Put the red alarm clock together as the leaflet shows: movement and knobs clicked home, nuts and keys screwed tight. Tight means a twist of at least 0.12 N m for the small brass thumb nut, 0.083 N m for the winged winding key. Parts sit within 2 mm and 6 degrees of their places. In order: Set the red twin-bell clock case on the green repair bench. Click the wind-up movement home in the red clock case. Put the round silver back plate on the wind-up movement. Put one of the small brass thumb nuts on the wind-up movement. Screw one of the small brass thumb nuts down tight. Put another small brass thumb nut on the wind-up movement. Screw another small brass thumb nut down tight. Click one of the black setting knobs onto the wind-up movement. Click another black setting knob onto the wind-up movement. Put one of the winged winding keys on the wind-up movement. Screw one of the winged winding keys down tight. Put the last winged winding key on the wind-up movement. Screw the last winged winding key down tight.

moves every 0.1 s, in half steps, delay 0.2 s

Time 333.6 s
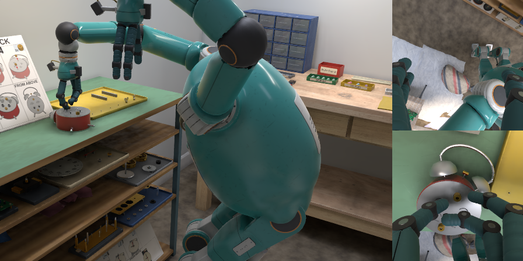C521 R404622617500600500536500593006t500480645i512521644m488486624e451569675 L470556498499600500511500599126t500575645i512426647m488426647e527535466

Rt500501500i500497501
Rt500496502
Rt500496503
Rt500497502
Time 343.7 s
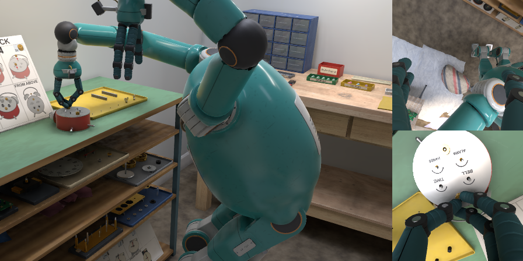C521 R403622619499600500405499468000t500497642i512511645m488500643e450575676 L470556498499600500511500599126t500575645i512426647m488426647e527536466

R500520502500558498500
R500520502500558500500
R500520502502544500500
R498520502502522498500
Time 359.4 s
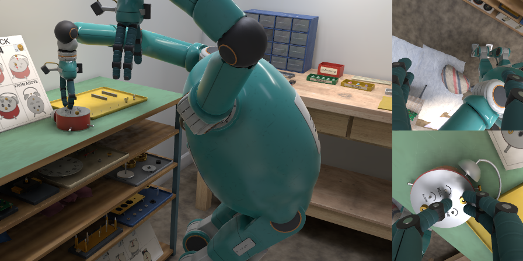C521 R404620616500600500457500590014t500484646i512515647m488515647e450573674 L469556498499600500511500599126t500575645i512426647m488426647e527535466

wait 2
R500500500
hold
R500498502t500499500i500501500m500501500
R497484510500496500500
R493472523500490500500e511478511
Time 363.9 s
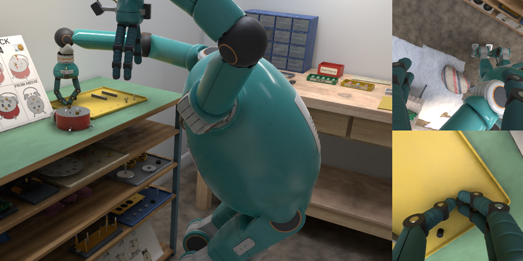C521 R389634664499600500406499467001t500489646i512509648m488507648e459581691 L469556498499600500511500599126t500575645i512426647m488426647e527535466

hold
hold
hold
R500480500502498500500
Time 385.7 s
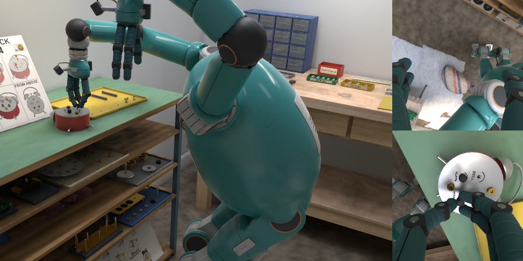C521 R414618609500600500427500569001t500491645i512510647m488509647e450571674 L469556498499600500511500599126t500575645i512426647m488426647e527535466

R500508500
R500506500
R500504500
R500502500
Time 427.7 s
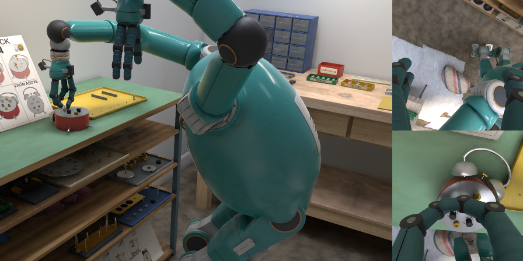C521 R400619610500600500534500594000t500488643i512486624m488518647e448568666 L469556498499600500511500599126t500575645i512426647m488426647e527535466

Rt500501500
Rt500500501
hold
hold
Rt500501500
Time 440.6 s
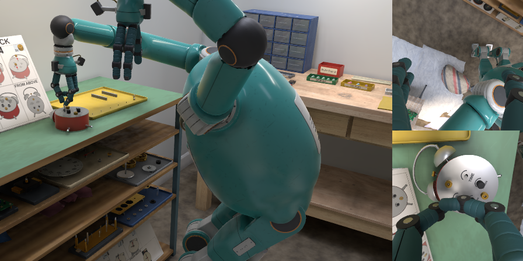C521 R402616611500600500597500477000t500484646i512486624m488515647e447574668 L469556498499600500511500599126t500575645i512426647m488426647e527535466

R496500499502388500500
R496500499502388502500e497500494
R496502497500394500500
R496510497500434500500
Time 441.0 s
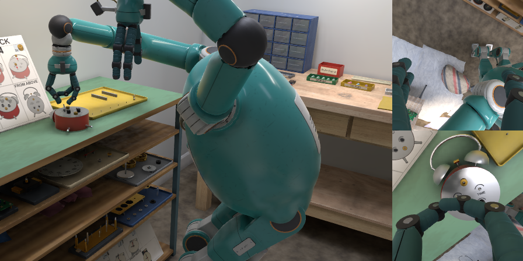C521 R401616611500600500588500548000t500484646i512486624m488515647e447575667 L469556498499600500511500599126t500575645i512426647m488426647e527535466

R498520500500476500500
R500516500
R500510500
hold
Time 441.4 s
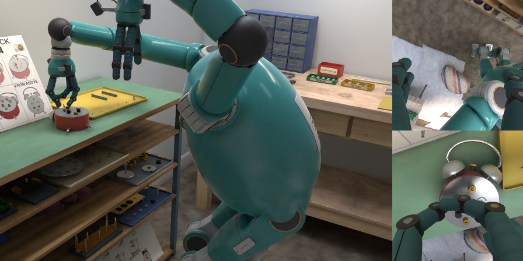C521 R400619611500600500570500572000t500484646i512486624m488515647e446577667 L469556498499600500511500599126t500575645i512426647m488426647e527535465

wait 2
Rt500516494m500488495
Rt500517492
Rt500516493m500488495
Rt500514493m500489494
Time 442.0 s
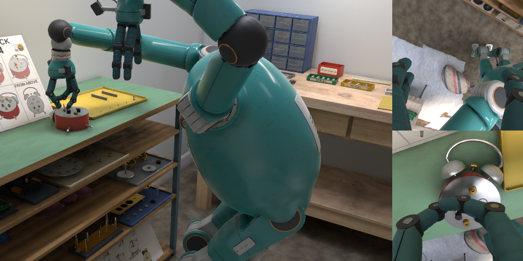C521 R400619611500600500570500571000t500491643i512487625m488507644e446577667 L469556498499600500511500599126t500575645i512426647m488426647e527534465

Rt500513494m500489494
R500500500t500513493
Rt500512494
hold
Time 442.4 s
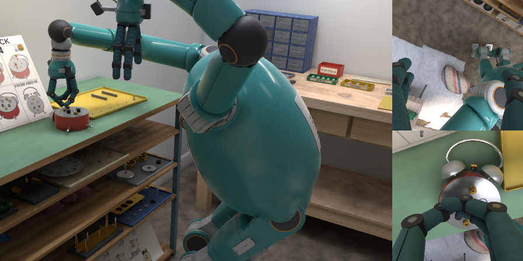C521 R400619611500600500570500571000t500496641i512489626m488503642e446577667 L469556498499600500511500599126t500575645i512426647m488426647e527534465

Rt500511494
hold
Rt500511494
Rt500512494
Rt500514493
R500504500500506500500
R500510500500518500500m500490495
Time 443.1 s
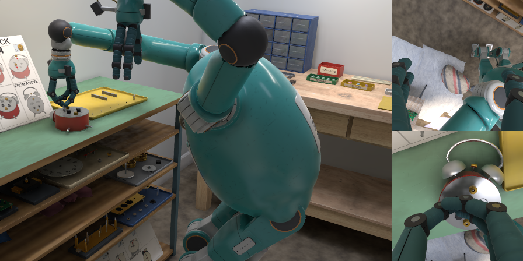C521 R400619610500600500570500571000t500497642i512489626m488504642e446577667 L469556498499600500511500599126t500575645i512426647m488426647e527534465

R502510502500556500500e500500502
R503510504500594498500e501496504
R506510503500612498500
R506510503500616500500
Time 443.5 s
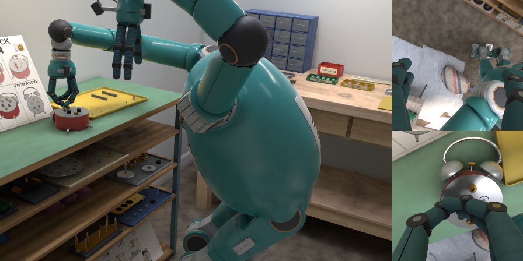C521 R400619611499600500587501548000t500498642i512489627m488505642e447576667 L470556498499600500511500599126t500575645i512426647m488426647e527534465

R508510501500618500500
R508510499500620498500e500500502
R506512497500618498500e500498500
R507514495500618500500e501502504
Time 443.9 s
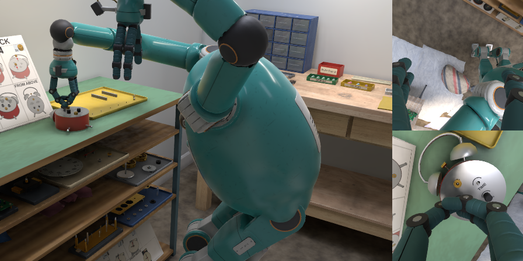C521 R402619611499600500594501466000t500498642i512489627m488505642e447576669 L470556498499600500511500599126t500575645i512426647m488426647e527535465

R505516495498616500500e500504502
R505518495498608498500e498504498
R503518494500570498500e498506498
hold
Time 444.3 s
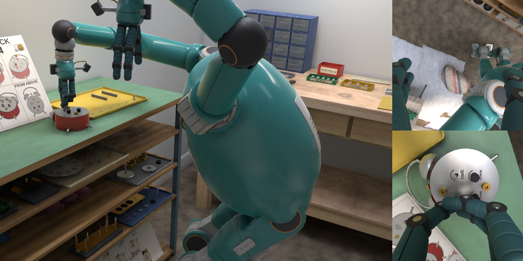C521 R403619611499600500527500404000t500498642i512489627m488505642e447575669 L470556498499600500511500599126t500575645i512426647m488426647e527534466

hold
hold
R501516496498524498500
R501516494498548498500
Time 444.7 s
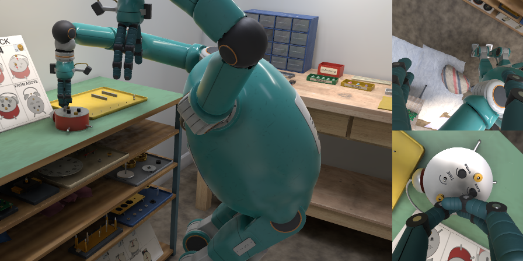C521 R403620610499600500515500401000t500498642i512489627m488505642e447575669 L470556498499600500511500599126t500575645i512426647m488426647e527535466

R501516494500556498500
R501516494500552498500
R501514494500534498500
R501514496500514498500
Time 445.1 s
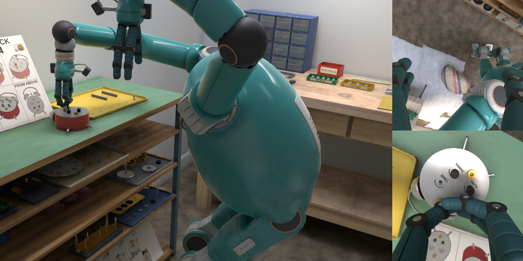C521 R403620610499600500479500402000t500498641i512489627m488506642e447576669 L470556498499600500511500599126t500575645i512426647m488426647e527535466

hold
hold
R499514496498532498500
R499514494498562498500e497500494
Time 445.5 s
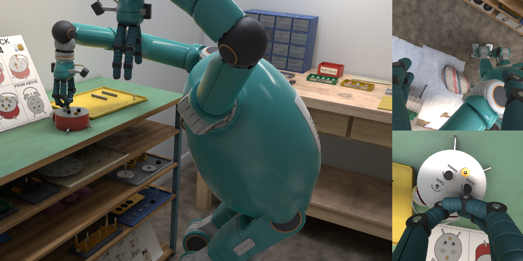C521 R403620610499600500473500404000t500497641i512489627m488506642e447576668 L470556498499600500511500599126t500575645i512426647m488426647e527535466

R499514494500576498500e497498492
R497514494500572498500e500500498
R497514496498546498500
R498514500500518498500
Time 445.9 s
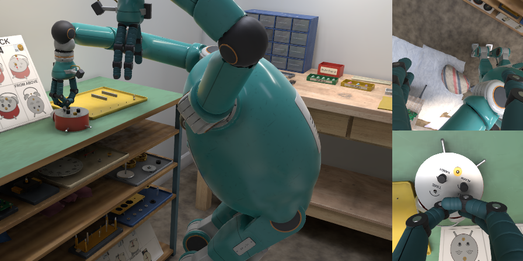C521 R403620609499600500436500423000t500497642i512489627m488508643e447575668 L470556498499600500511500599126t500575645i512426647m488426647e527535466

hold
hold
R498514500500518500500
R498514500500536500500
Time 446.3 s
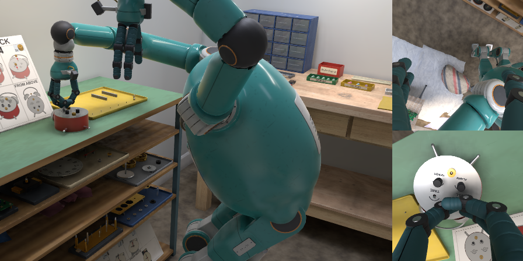C521 R403620609499600500427500432000t500497642i512489627m488509643e447575667 L470556498499600500511500599126t500575645i512426647m488426647e527535466

R496514499500542498500
R496514499500540498500
R496514499500528498500
hold
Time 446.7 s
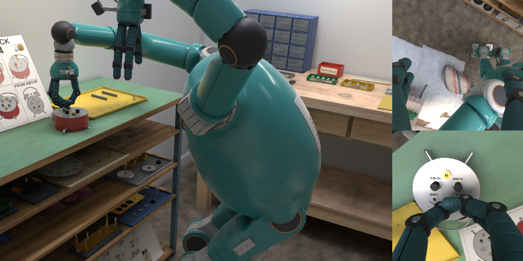C521 R402620608499600500413499451000t500497642i512489627m488511644e447575667 L470556498499600500511500599126t500575645i512426647m488426647e527535466

hold
R500514502500482498500
R499512504500464498500
R500506502500470498500
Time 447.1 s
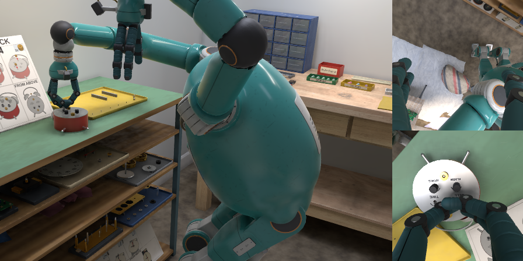C521 R402620608499600500412499453000t500497642i512489626m488511644e447575667 L470556498499600500511500599126t500575645i512426647m488426647e527535466

R500500502500482498500
hold
hold
hold
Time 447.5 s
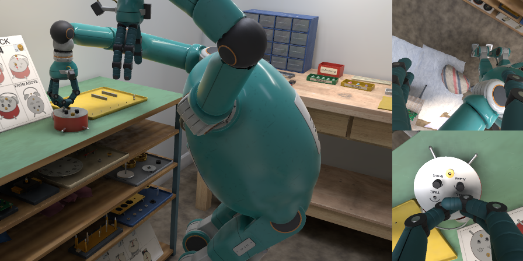C521 R402619608500600500421500439000t500497642i512489627m488510644e447575667 L469556498499600500511500599126t500575645i512426647m488426647e527535466

Rt500493503m500503499
Rt500490502m500506499
Rt500491501m500505499
Rt500490502m500507500
Rt500495500m500503502
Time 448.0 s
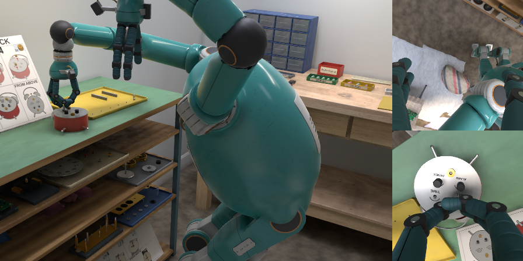C521 R402620609500600500420500439000t500492643i512487626m488513643e447575667 L469556498499600500511500599126t500575645i512426647m488426647e527535466

R500498500t500499500m500499502
Rt500502498m500496501
Rt500503498m500497501
Rt500503498m500499501
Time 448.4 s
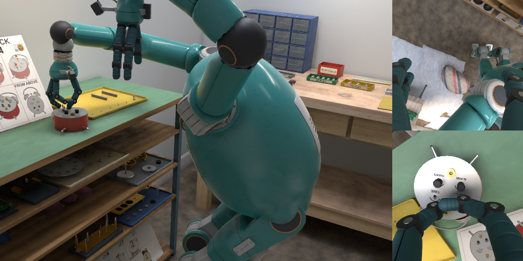C521 R402620609500600500420500439000t500486643i512486624m488516645e447575667 L469556498499600500511500599126t500575645i512426647m488426647e527535466

hold
Rm500500501
Rt500501500
R502498500t500496503i500524520m500501501
R503480504500496500500i500528521
R510464515500492500500i500526518m500501500
R526468546500478500500i500517509e519480543
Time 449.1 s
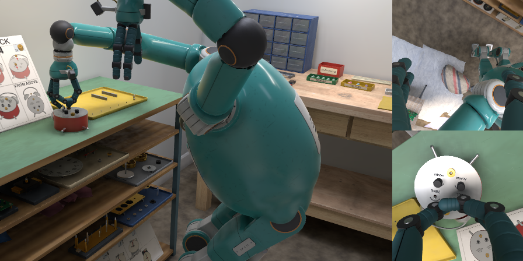C521 R403618609500600500421500439005t500485644i512499638m488515647e447574667 L469556498499600500511500599126t500575645i512426647m488426647e527535466

R541482576502464500500i500507503e538476580 Le502496498
R550492595500452500500t500499500i500504502e552476596
R555500602500442498500
R557500604500434500500
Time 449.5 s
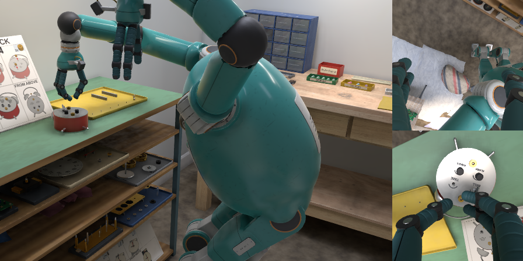C521 R409613620499600500434500425014t500484645i512515646m488516647e454570682 L469556498499600500511500599126t500575645i512426647m488426647e527535466

R555502602502430500500
R555500602502428498500
R557500602502426498500e585498574
R557500604502424498500e596490569
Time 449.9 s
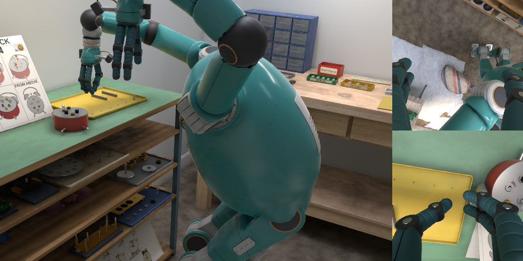C521 R423613645499600500485500401015t500483645i512516647m488516647e470571701 L469556498499600500511500599126t500575645i512426647m488426647e527535466

R557500602502424498500
R557500602500426498500
R555500602500428498500
R555504602502434498500
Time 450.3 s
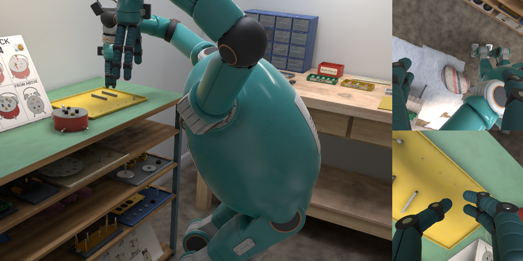C521 R435613668499600500539500408015t500483645i512516647m488516647e492569715 L469556498499600500511500599126t500575645i512426647m488426647e527535466

R554512598502438498500
R541534572502448498500
R523554543500458500500
R509556521500470500500
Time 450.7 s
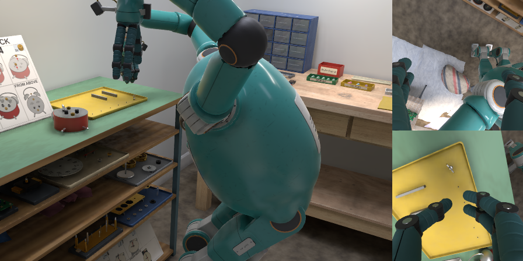C521 R446615686500600500573500431015t500483645i512516647m488516647e513564720 L470556498499600500511500599126t500575645i512426647m488426647e527535466

R501542506500482500500
R500522500
hold
hold
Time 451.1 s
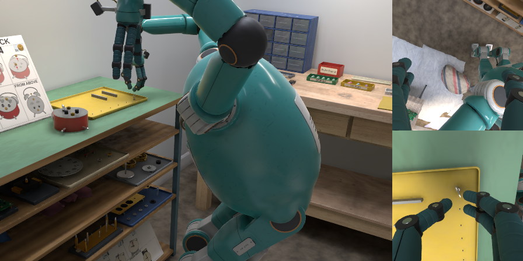C521 R448625690500600500584500446015t500483645i512516647m488516647e516564720 L469556498499600500511500599126t500575645i512426647m488426647e527535466

hold
R504508503502476500500
R507516505502454498500
R507518505500452498500
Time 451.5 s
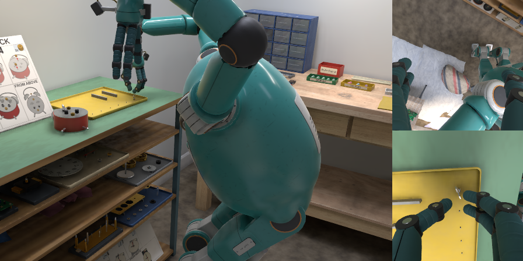C521 R448626690499600500588501452015t500483645i512516647m488516647e517564720 L469556498499600500511500599126t500575645i512426647m488426647e527535466

R502518502500462500500
R500520500500478500500
R500520500
R500516500
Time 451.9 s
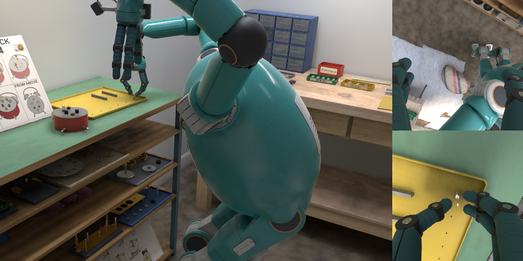C521 R449630691500600500598500478015t500483645i512516647m488516647e517564720 L469556498499600500511500599126t500575645i512426647m488426647e527535466

R500512500500500500500
R500506500
hold
hold
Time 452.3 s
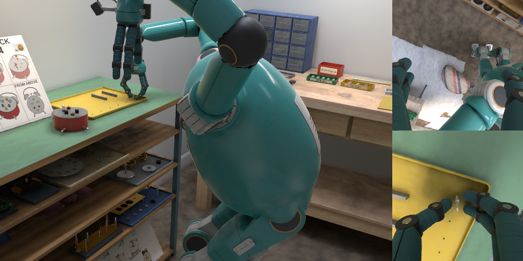C521 R449633691500600500598500479015t500483645i512516647m488516647e517565720 L469556498499600500511500599126t500575645i512426647m488426647e527535466

Rt500504500i500495500m500495500
hold
Rt500504500i500495500m500495500
Rt500504500i500494500m500495500
Rt500504500i500495500m500495500
